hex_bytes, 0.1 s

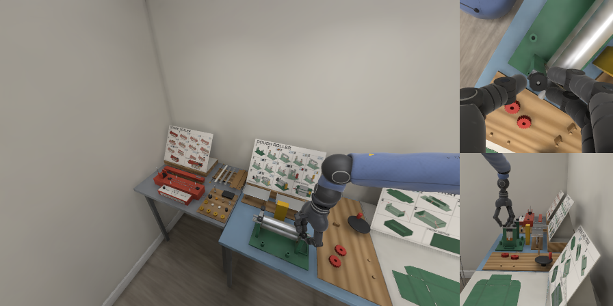R 318 653 347, -1 100 0, -15 0 99, 25, tips 0 -24 176, 15 23 178, -15 24 177. Base. Camera 828, 0 56 83, 100 1 0

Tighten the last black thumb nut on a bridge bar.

7FB8047FF801801687D03800800800800800800800800800800800800
